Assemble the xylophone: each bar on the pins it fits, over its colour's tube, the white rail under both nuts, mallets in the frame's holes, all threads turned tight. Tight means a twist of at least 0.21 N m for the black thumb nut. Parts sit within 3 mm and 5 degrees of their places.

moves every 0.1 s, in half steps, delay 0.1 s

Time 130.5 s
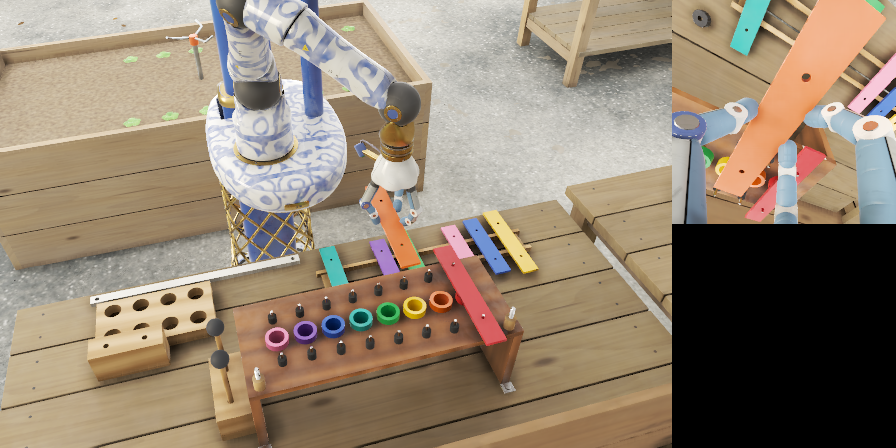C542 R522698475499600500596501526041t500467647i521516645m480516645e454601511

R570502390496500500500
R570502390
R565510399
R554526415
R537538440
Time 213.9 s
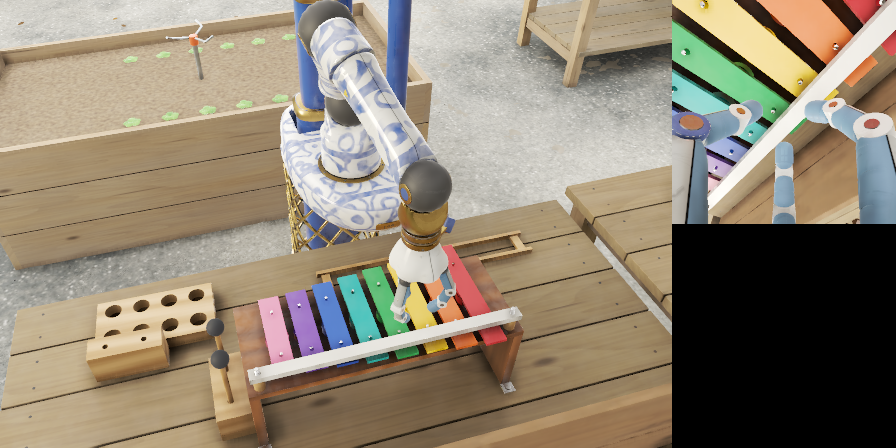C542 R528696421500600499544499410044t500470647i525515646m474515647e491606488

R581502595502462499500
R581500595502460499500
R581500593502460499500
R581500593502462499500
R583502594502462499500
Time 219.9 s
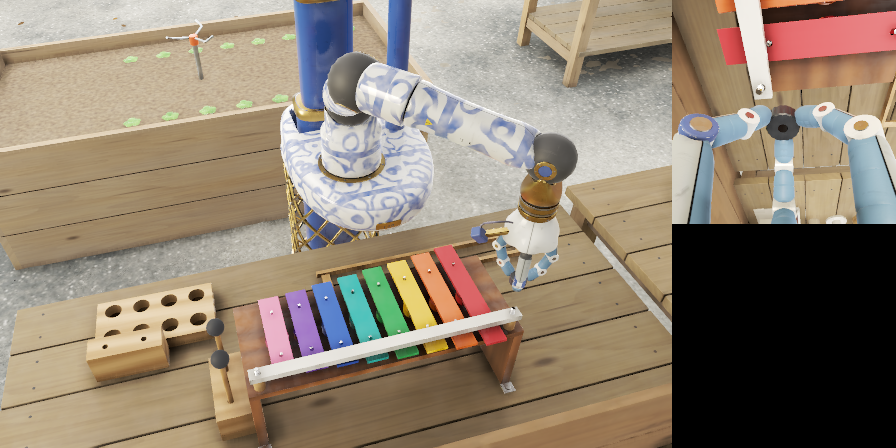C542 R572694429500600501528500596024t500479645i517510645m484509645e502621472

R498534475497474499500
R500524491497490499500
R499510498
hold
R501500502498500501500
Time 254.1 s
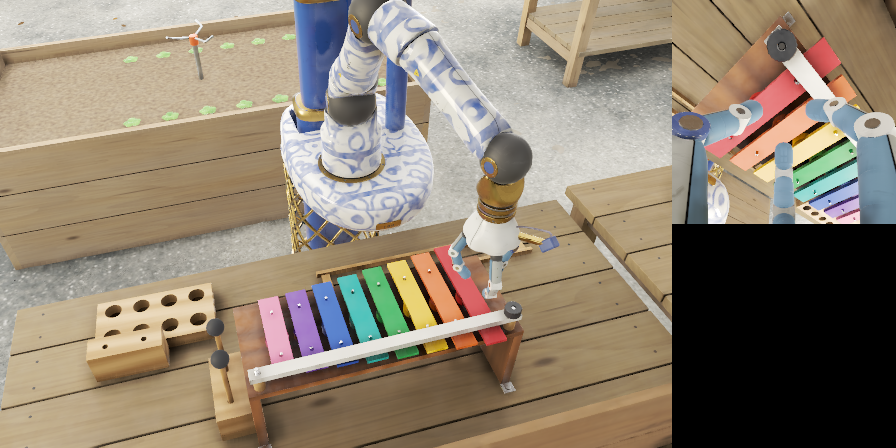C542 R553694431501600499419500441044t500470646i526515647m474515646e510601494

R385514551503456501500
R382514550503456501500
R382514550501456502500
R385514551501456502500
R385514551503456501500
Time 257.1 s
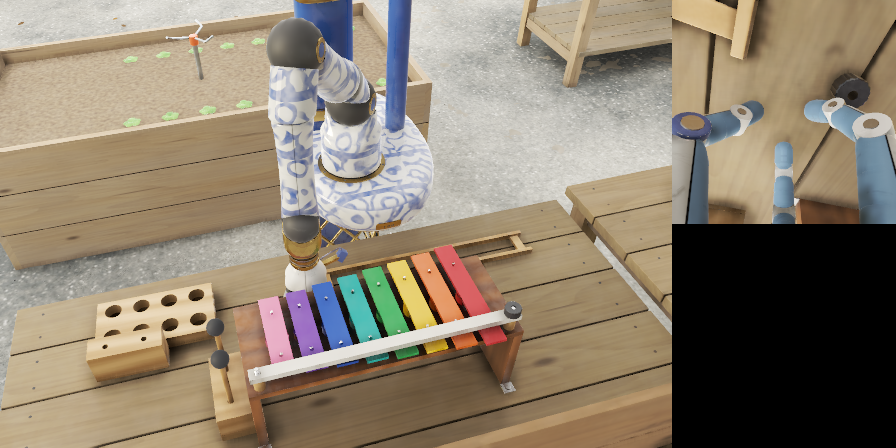C542 R476754464500600500507500400040t500473646i524514647m476514646e478612484

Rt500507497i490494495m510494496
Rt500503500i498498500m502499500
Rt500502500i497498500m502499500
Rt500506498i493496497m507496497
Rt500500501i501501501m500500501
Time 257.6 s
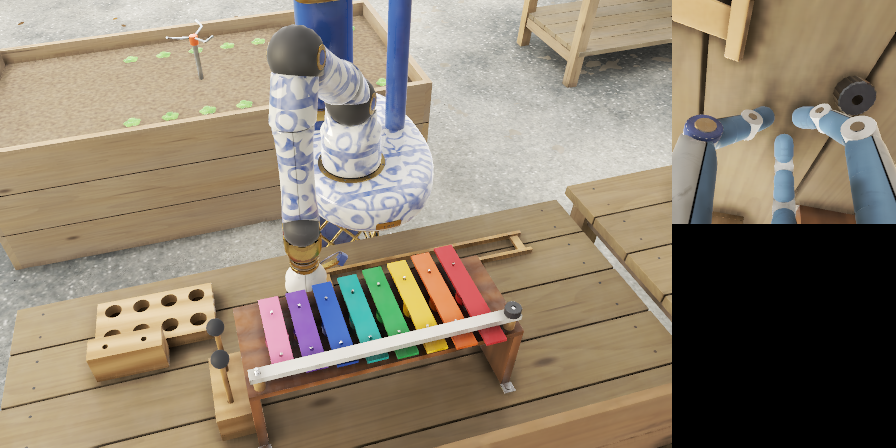C542 R476756464500600500507500400021t500481646i515509645m484509645e478614483

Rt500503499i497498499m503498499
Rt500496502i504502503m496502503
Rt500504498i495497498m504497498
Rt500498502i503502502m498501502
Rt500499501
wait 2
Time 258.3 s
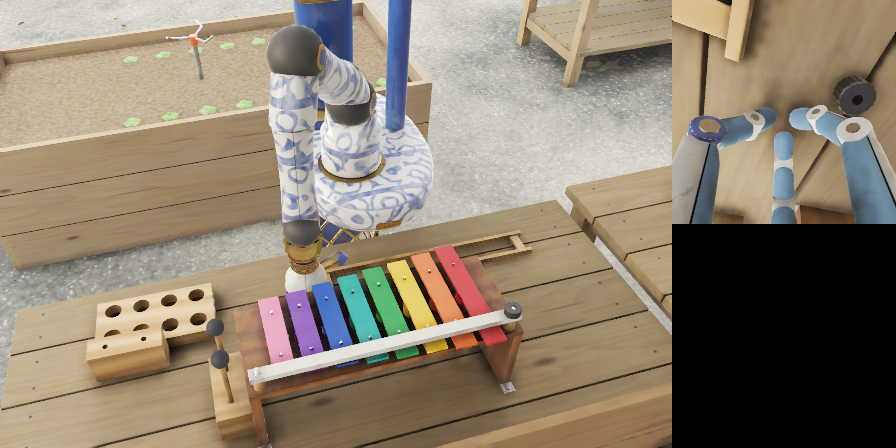C542 R476756464500600500507500400017t500483646i514508646m486508646e478614483

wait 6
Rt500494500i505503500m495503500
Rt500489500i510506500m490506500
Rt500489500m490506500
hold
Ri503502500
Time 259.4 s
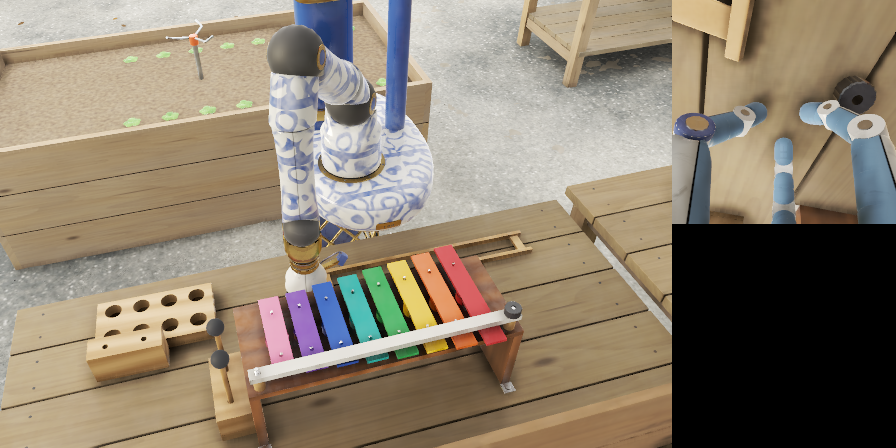C542 R476756464500600500507500400038t500473646i523513647m477513647e478614483

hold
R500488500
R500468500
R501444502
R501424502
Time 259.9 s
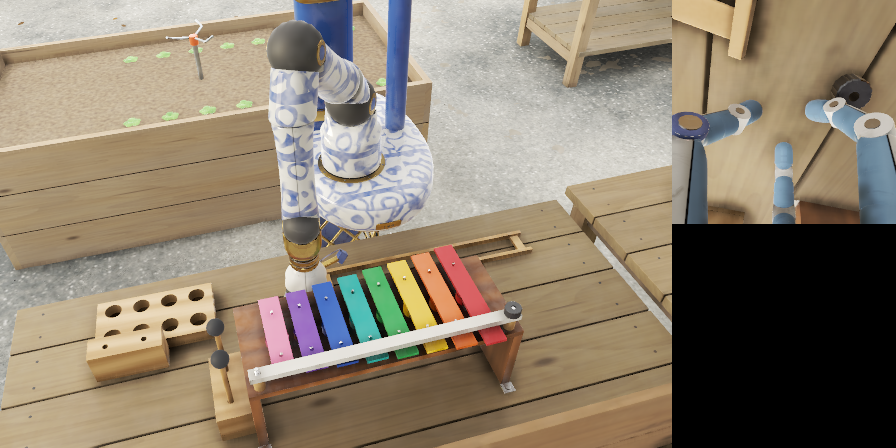C542 R476753464500600500508500400044t500470646i526515647m474515647e478612485

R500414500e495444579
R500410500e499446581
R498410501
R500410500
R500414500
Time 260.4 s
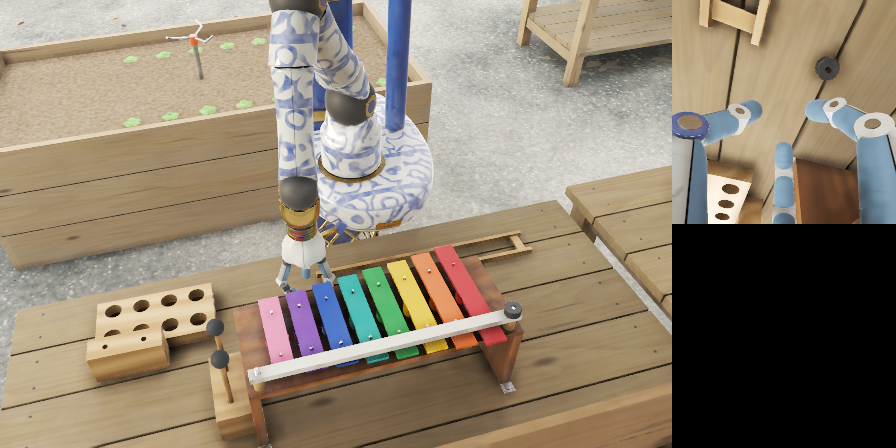C542 R476731464500600500507500400045t500470646i526515647m474515647e479597504

R499418498
R500440500502498499500
R500474500502496499500
R500516500500496500500
R500554500
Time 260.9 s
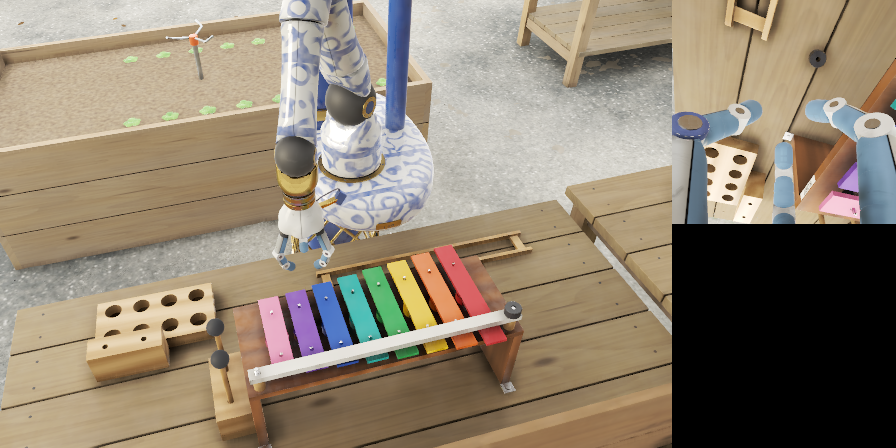C542 R476714464500600500509500400045t500470646i526515647m474515647e485591518

R500576500
R500586500
R500588500
R500590500
R500580500
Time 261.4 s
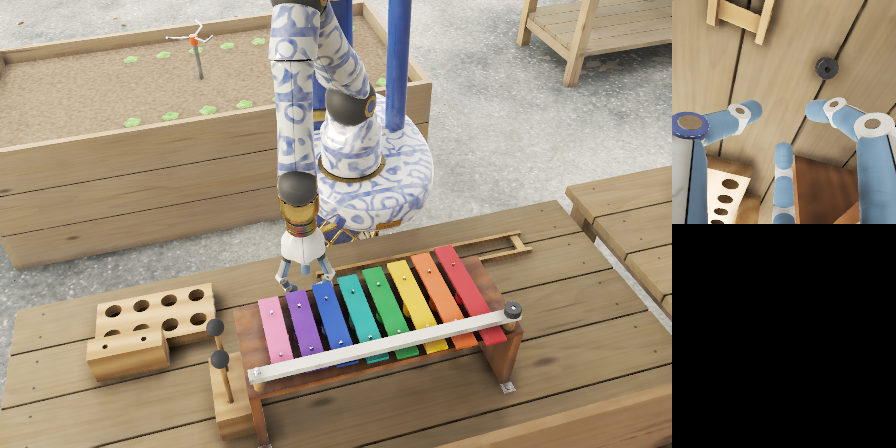C542 R476733464500600500510500400045t500470646i526515647m474515647e478599503

R500560500
R500536500
R500516500
hold
hold
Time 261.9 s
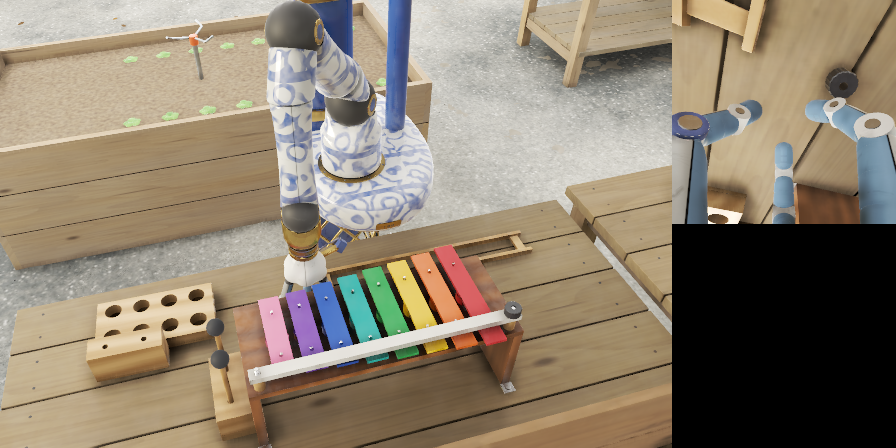C542 R476747464500600500510500400045t500470646i526515647m474515647e477607490

hold
R500480500
R500456500
R501424502
R499402503
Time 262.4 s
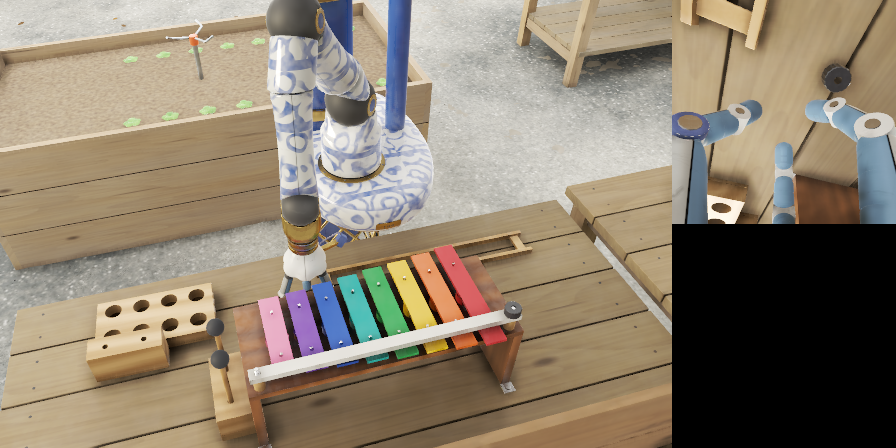C542 R476741464499600500510500400045t500470646i526515647m474515647e478604494

R498388501
R500384500
R503386497501498497500
R508392494501496497500
R524416485502490499500
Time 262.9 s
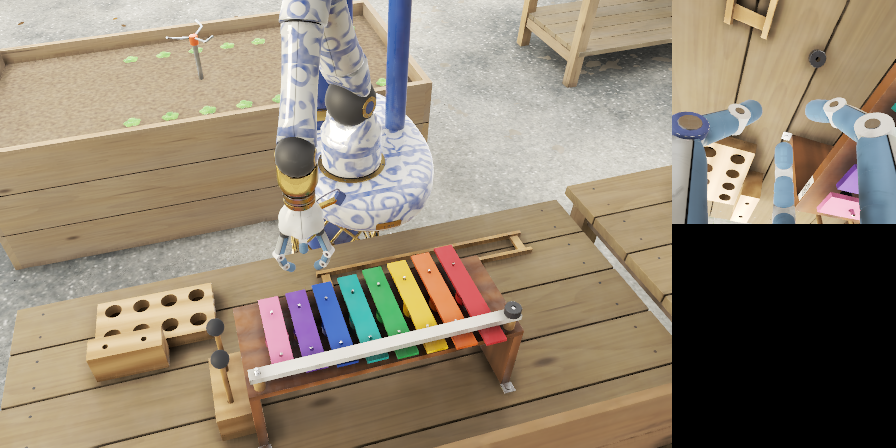C542 R476712464500600499511499401045t500470646i526515647m474515647e485591517

R540444476502486499500
R541472473502486499500
R532492479500488500500
R535514480499486498500
R538534477499486498500
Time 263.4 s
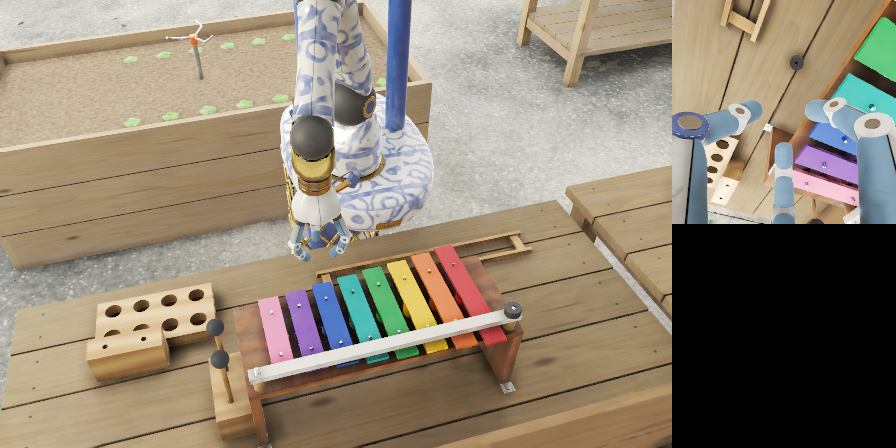C542 R485702459499600500522500402045t500470646i526515647m474515647e491588523

R527558482500490500500
R511576491e466524443
R502586499
R500586500
R501588497
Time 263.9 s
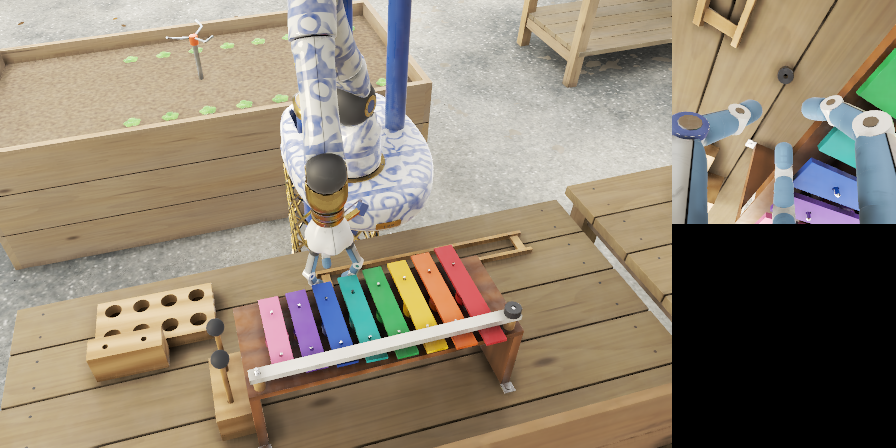C542 R489720456500600500527500404043t500470646i526510646m474515647e484594510

R502590495500500500500i500505501
R503592492i500506501m500505501
R502588486i500507501m500506501
R501570488i500507500m500506500
R499506498503500501500t500501500i499507500m501507500
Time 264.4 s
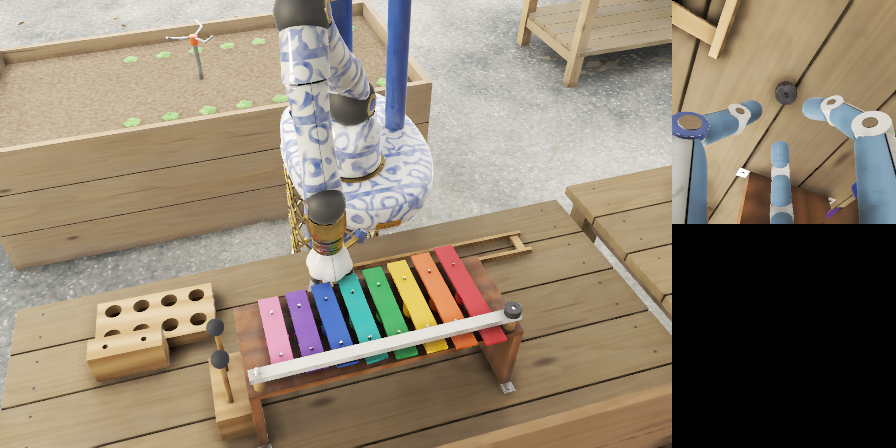C542 R489737457502600498527497404043t500470646i526512647m474512647e481602495

R501504497i499506500m501507500
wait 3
R500500496
R501500497
R499498498i500502500m501502500
R498498501
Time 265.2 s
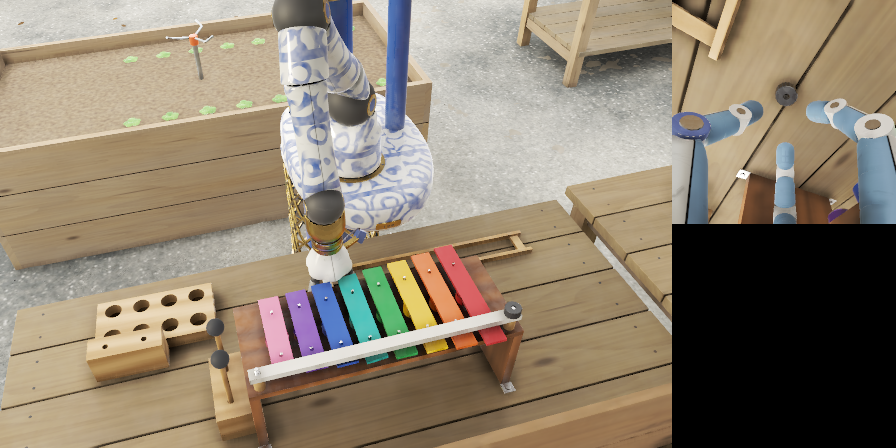C542 R489738457503600498527497404044t500471646i525516647m475517647e480602495

R498498501502500504500t500499501m500501501
R497500512496500502500
R493504523491500500500t500499500i501500500m499500500
R492514526487500499500i501498500m499498500
R493524518487500499500
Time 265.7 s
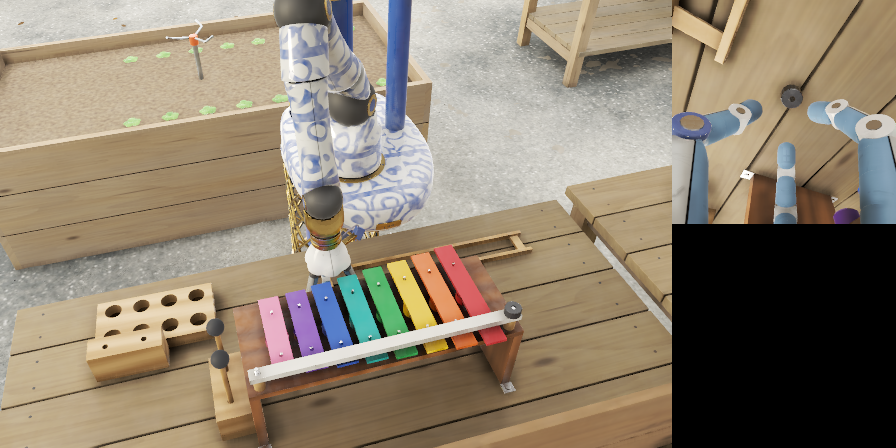C542 R488738460503600494527493404046t500470647i526518647m475517647e481601497

R498532505487500499500i500498500m500498500
R500538496488500499500
R502536490491500500500
R502530490
R501516493
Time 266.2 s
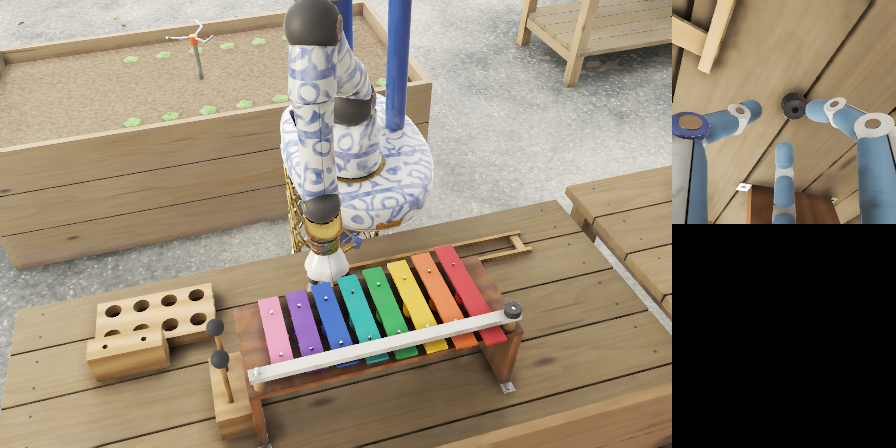C542 R488747460504599484527484405045t500470647i526515647m474515647e485605490

hold
R498500501
hold
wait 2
R503508492
R506518484499500498500
